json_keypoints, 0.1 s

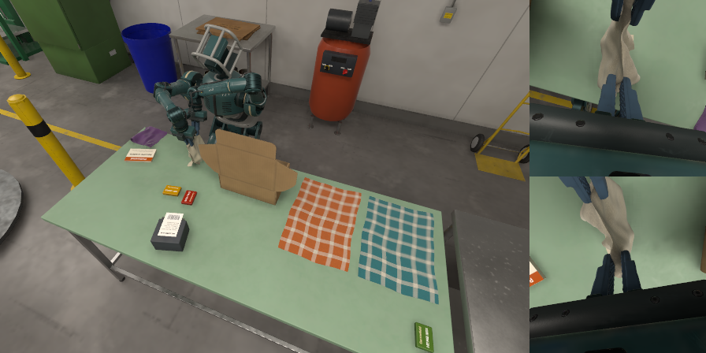R 485 29 977, -23 -1 -97, -10 99 1, 12. L 397 12 976, 36 5 -93, 10 -99 -1, 8. Base. Camera 1314 737 1857, -64 -23 -74, -36 93 2
{"right": {"points": [513.0, 30.9, 1094.1, 486.5, 13.3, 977.3, 483.2, 44.9, 977.6]}, "left": {"points": [354.1, 5.8, 1087.9, 398.8, -2.2, 976.0, 396.0, 25.6, 976.3]}, "base": [0.0, 0.0, 0.000]}

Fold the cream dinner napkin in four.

{"right": {"points": [513.9, 17.8, 1097.0, 484.1, 6.5, 980.4, 485.8, 34.7, 980.7]}, "left": {"points": [356.8, 17.2, 1090.5, 398.9, 2.7, 978.3, 400.4, 29.2, 978.5]}, "base": [0.0, -0.2, 0.000]}
